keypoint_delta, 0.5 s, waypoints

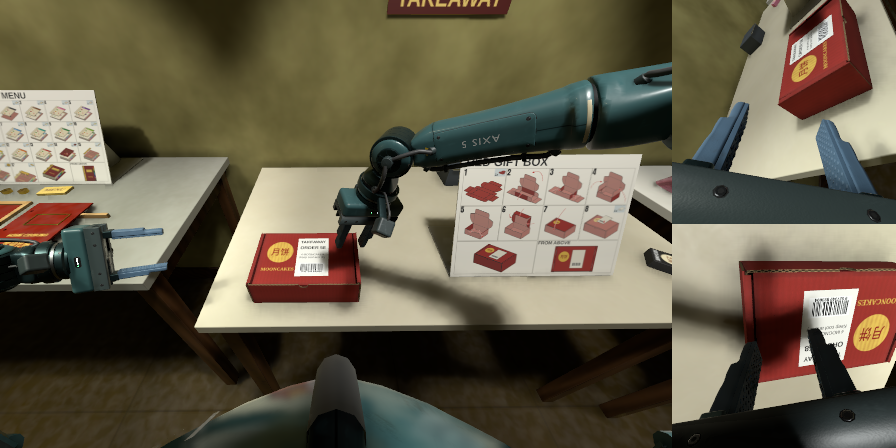R 32 365 355, -26 96 6, -93 -24 -27, 41. L -346 359 324, 87 26 42, 0 85 -52, 60. Base. Head 0 42. Camera 528, 0 67 74, 100 0 0

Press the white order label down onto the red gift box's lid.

R569470500521505505485497495 L500500500 B500500500
